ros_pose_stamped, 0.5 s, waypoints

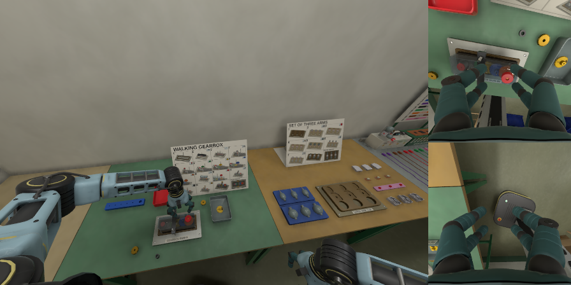R 261 -255 129, -1 0 -100, -95 -32 0, 41, tips 19 -29 131, 19 28 131, -19 28 131, -19 -29 131. L 398 222 115, -6 -2 -100, 49 -87 -1, 37, tips 18 25 131, 19 -29 131, -19 -31 132, -19 31 132. Base. Camera 136 16 779, 74 15 -66, 20 -98 0
right_pose: {position: {x: 0.2614, y: -0.2551, z: 0.1285}, orientation: {x: 0.812, y: -0.583, z: -0.002, w: 0.001}}
right_gripper: {position: 0.0412}
right_thumb: {thumb_x: 0.0188, thumb_y: -0.0290, thumb_z: 0.1313}
right_index: {index_x: 0.0186, index_y: 0.0284, index_z: 0.1308}
right_middle: {middle_x: -0.0186, middle_y: 0.0284, middle_z: 0.1312}
right_ring: {ring_x: -0.0186, ring_y: -0.0291, ring_z: 0.1306}
left_pose: {position: {x: 0.3977, y: 0.2221, z: 0.1149}, orientation: {x: 0.967, y: 0.252, z: -0.032, w: 0.003}}
left_gripper: {position: 0.0372}
left_thumb: {thumb_x: 0.0184, thumb_y: 0.0246, thumb_z: 0.1311}
left_index: {index_x: 0.0186, index_y: -0.0288, index_z: 0.1313}
left_middle: {middle_x: -0.0186, middle_y: -0.0307, middle_z: 0.1316}
left_ring: {ring_x: -0.0186, ring_y: 0.0307, ring_z: 0.1316}
base: {forward: 0.0000, left: 0.0000, turn_left: 0.000}

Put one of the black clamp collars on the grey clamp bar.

right_pose: {position: {x: 0.2615, y: -0.2550, z: 0.1285}, orientation: {x: 0.812, y: -0.583, z: -0.003, w: 0.001}}
right_gripper: {position: 0.0415}
right_index: {index_x: 0.0186, index_y: 0.0287, index_z: 0.1309}
right_middle: {middle_x: -0.0186, middle_y: 0.0288, middle_z: 0.1312}
right_ring: {ring_x: -0.0186, ring_y: -0.0295, ring_z: 0.1306}
left_pose: {position: {x: 0.4236, y: 0.2236, z: 0.1055}, orientation: {x: 0.995, y: -0.099, z: -0.033, w: -0.004}}
left_gripper: {position: 0.0147}
left_thumb: {thumb_x: 0.0184, thumb_y: 0.0147, thumb_z: 0.1291}
left_index: {index_x: 0.0186, index_y: -0.0127, index_z: 0.1283}
left_middle: {middle_x: -0.0186, middle_y: -0.0136, middle_z: 0.1286}
left_ring: {ring_x: -0.0186, ring_y: 0.0136, ring_z: 0.1286}
